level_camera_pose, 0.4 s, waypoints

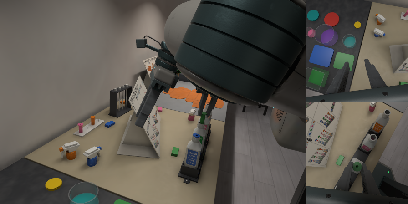R 248 339 805, -1 94 34, 100 1 2, 25. L -13 264 549, -34 94 -1, -2 0 100, 45. Base. Camera 563, 3 36 93, 100 -9 0
R562585451499594534600501502025 L497566387466594499498500600045 B500500500

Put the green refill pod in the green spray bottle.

R562594451499594534600501502022
